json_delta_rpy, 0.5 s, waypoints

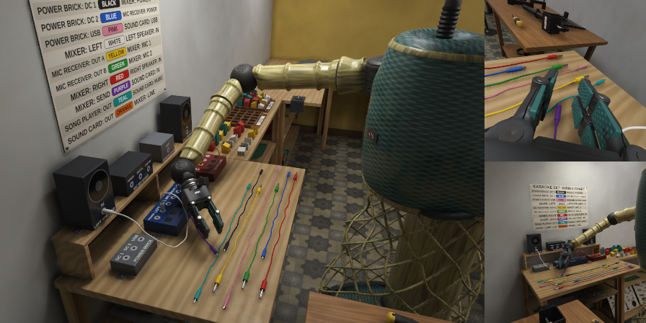R 687 39 81, -35 86 -38, 93 37 -1, 34. Base. Camera 741 909 762, -14 -87 -46, -99 15 2

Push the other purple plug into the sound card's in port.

{"arm": {"position": {"x": -0.5, "y": 1.8, "z": -15.2}, "rotation": {"roll": 0.3, "pitch": -0.3, "yaw": -0.2}}}
